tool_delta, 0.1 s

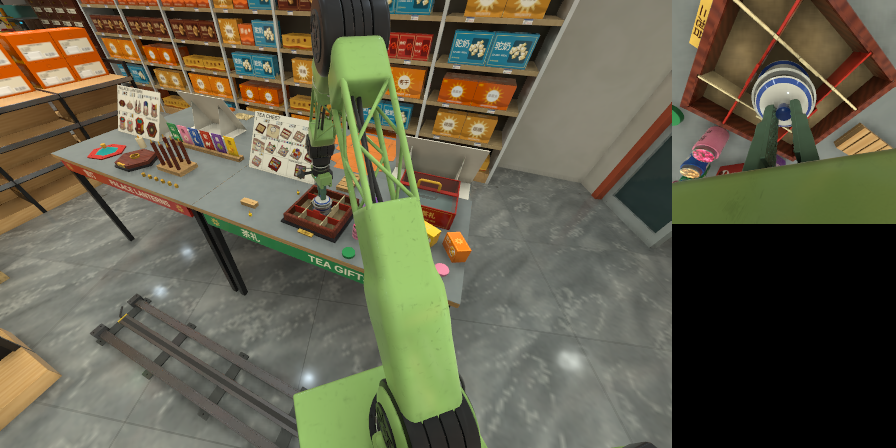R -59 656 854, 0 100 0, -42 0 91, 17. Base. Head -16 43. Camera 746, 0 69 73, 100 0 0

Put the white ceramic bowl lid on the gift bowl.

R500500501500500500495 B500500500
